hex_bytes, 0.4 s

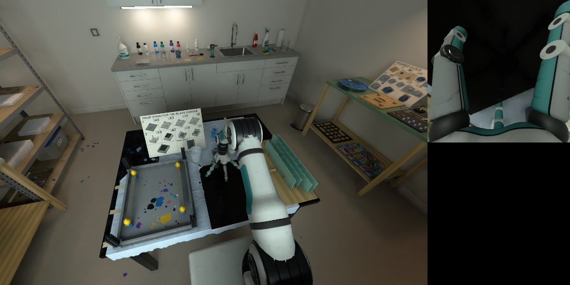R 58 886 652, 3 99 -13, -23 14 96, 158, tips 0 -90 147, 112 -36 130, 52 73 147, -53 74 146, -113 -36 129. Base. Camera 914, 0 70 72, 100 0 0

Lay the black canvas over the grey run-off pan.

7FD58285880080080000080080080080080080080D8077FE7FD7F180B800800800800800800
